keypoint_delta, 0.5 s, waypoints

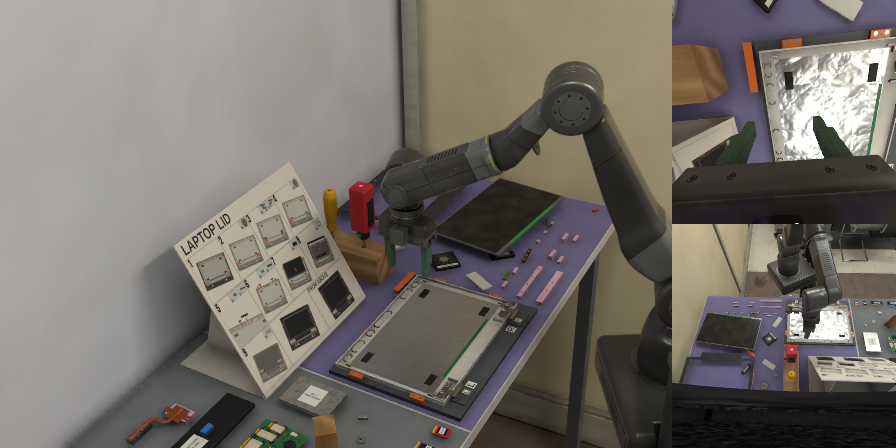R 80 1036 1525, 1 100 0, 84 0 -55, 70. Base. Camera 1142, -4 52 86, 100 7 0

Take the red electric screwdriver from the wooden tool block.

R477425546489500449510500553 B500500500
